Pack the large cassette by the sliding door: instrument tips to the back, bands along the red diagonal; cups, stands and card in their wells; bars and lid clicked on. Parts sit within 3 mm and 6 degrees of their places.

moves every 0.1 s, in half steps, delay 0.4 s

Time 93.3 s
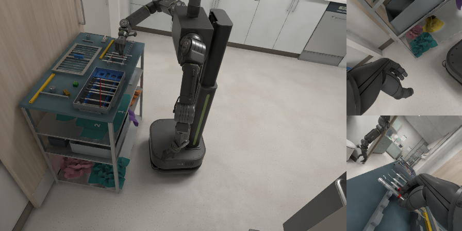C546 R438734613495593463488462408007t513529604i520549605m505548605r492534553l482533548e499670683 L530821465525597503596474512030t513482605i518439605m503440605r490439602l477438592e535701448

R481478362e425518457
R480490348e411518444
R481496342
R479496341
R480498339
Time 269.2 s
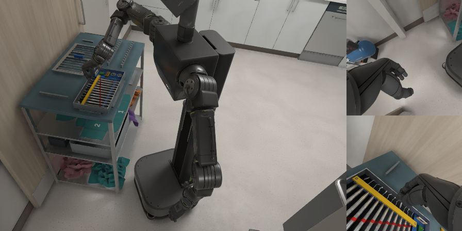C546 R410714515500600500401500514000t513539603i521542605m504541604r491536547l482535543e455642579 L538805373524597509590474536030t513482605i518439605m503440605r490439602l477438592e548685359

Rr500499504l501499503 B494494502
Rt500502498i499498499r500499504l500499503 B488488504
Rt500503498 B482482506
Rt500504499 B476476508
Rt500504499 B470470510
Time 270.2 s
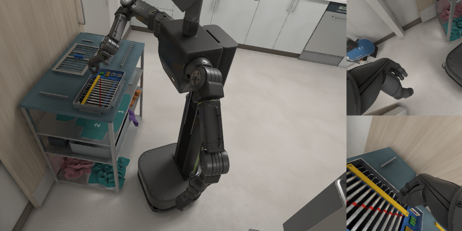C546 R416713527500600500401500511000t513537604i520543605m505542605r491535551l482534546e458642592 L548805390523597510589474539030t513482605i518439605m503440605r490439602l477438592e557685373

Rm499499499 B451450517
B450449517
B450449517
B451450518
B452452517
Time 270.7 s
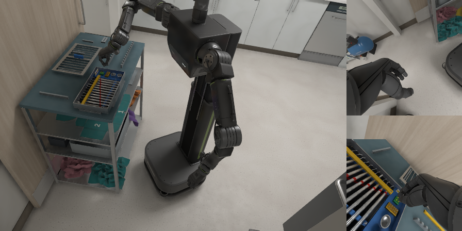C546 R425713551500600500400500505000t513537604i520543605m505542605r491535551l482533546e464642617 L566805422523597512586474544030t513482605i518439605m503440605r490439602l477438592e575685405

B455454516
B458457515
B462461514
Ri499497500 B466466512
B471471510
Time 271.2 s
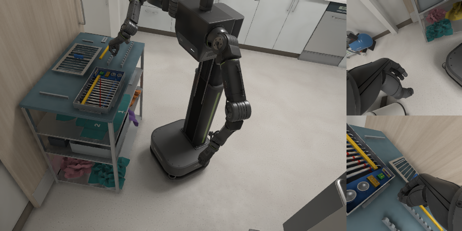C546 R434713580500600500400500499000t513537604i520543605m504542605r491535551l482533546e468642647 L583805459522597513583474549030t513482605i518439605m503440605r490439602l477438592e594685443

Ri499497499 B476476508
Rm501498500 B482482506
B488488504
B494494502
Rm500498499
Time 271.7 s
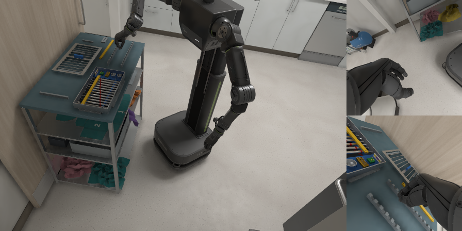C546 R440713600500600500400500494000t513537604i520543606m504542605r491535551l482533546e471642670 L594805486521597514581475553030t513482605i518439605m503440605r490439602l477438592e606685472

hold
hold
hold
hold
R486502520499504508500t501503498i500498499m500499499
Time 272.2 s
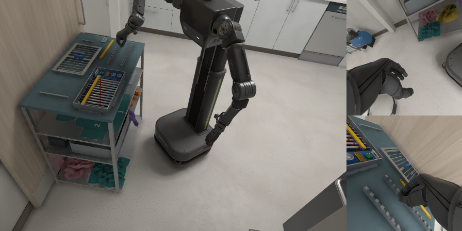C546 R441713604500600500400500493000t513537604i520543605m505542606r491535551l482533546e471642676 L596805492521597514580474554030t513482605i518439605m503440605r490439602l477438592e609685480

R467508536499508518500t500496500i500504500m500505500r500500502l501500501
R437516563499516526500t500487500i502511500m500513500l501499502
R415522586501522527500t500483500i501515500m500517500r500501503l501499503
R397526603501526514500t500486500i500512500r500500502
R390528609500526500500t500492500
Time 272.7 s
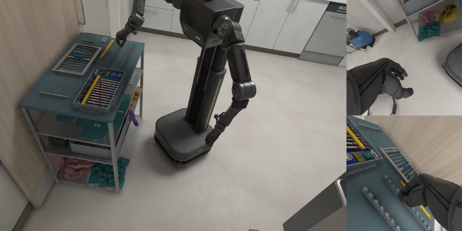C546 R439714605498600500400498494000t513537604i520543605m505542605r491535551l482533546e471642677 L596805492521597514580474554030t513482605i518439605m503440605r490439602l477438592e609685480

R393530604497524483500l500500501
R408534590497522475500t500500501i499501500m501500500r500499501
R436546561496516479500m500499500
R465558532
R487554514r500500501
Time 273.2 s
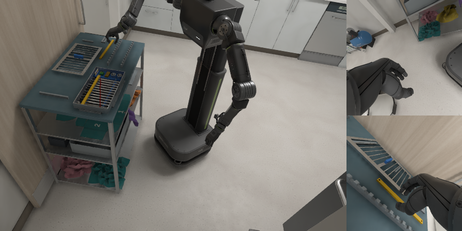C546 R420719623489599501401488509026t513520604i521558605m505559605r492535554l482532549e476643681 L596805492521597514580474554030t513482605i518439605m503440605r490439602l477438592e609685480

R497540504
hold
R502508500
hold
hold
